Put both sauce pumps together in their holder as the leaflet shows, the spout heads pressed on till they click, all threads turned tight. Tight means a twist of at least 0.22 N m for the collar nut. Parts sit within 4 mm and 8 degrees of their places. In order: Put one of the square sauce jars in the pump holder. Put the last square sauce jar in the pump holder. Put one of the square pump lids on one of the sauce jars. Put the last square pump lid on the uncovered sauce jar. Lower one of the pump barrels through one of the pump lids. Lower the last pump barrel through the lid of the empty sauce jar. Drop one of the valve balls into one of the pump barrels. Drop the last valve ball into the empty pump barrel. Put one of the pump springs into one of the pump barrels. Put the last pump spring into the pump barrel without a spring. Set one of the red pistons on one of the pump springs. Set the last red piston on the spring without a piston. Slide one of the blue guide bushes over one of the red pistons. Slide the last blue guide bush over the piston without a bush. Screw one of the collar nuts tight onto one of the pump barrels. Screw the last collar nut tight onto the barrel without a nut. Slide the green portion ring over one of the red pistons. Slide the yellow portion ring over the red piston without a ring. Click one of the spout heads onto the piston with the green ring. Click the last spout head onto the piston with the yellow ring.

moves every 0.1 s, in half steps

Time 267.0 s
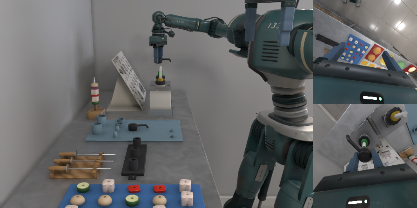C516 R500558650500600500455500411036e575517657 L557517422500600501528500404110e622492399

R516510491499500499500
R507512496
R501514499
R500512500
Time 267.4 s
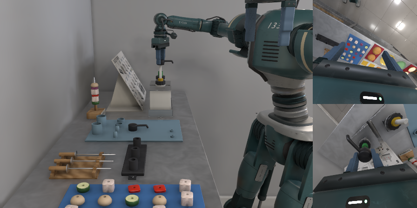C516 R502560649500600500455500411036e577516658 L557517422500600501528500404110e622492399

R500510500
R500506500
hold
hold
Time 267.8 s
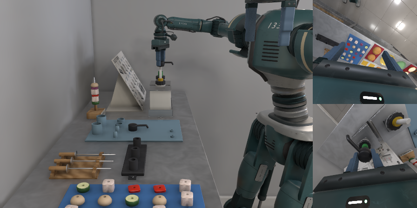C516 R502562649500600500455500411036e577516658 L557517421500600501528500404110e622492399

R500500500
hold
R500506500
R500512500
R500514500500498500500
R500518500
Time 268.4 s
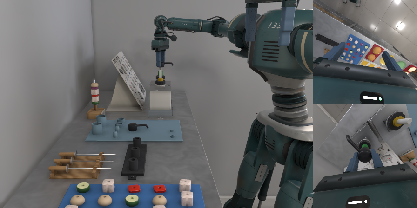C516 R502563649500600500455500411036e577516658 L557517421500600501528501404110e622492399

R500520500
R501522501
hold
hold
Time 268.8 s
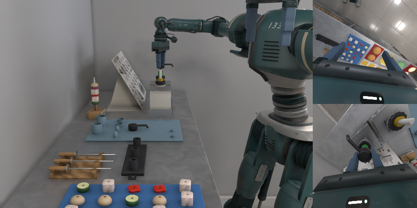C516 R502565649499600500455500411036e578516658 L558517421500600501528501404110e622492399

R500508500
R500502500
R500498500500500500500
R500496500
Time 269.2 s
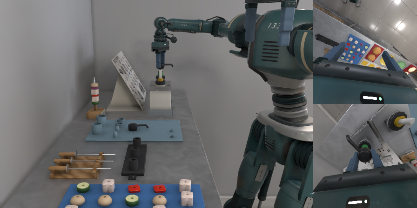C516 R502565649500600500455500410036e578516658 L557517422501600501528500404110e622492399

R500494500
hold
hold
hold
R500500500500500500515
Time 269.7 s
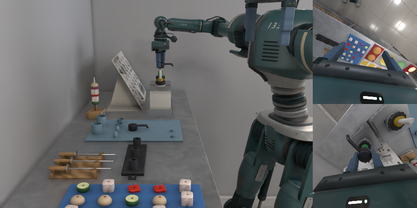C516 R502564649500600500455500411036e578516658 L557517422500600501528500404110e622492399

hold
hold
hold
R500492500
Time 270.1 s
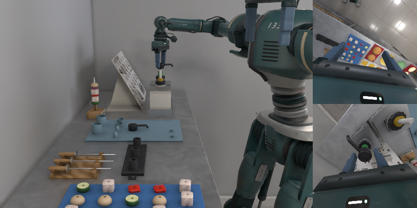C516 R502564649500600500455500411051e578516658 L557517421500600501528500404110e622492399

R500478500
R497464494
R496456484
R489460461500498500500
